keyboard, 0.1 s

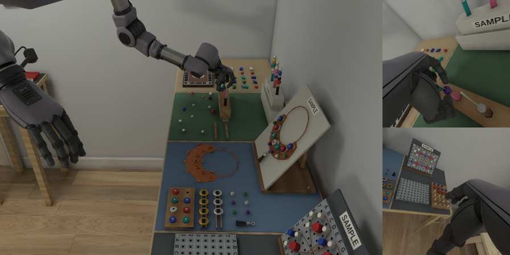R -275 403 551, 0 100 0, 87 0 -49, 96, tips 15 -12 123, 26 105 124, 5 106 125, -16 106 122, -40 102 103. L 136 689 1339, 3 100 2, -63 3 -77, 11, tips 16 -28 109, 22 -64 110, 5 -44 73, -11 -40 65, -27 -37 59. Base. Camera 777, -1 55 83, 100 1 0

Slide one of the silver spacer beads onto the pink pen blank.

L> r3 x1
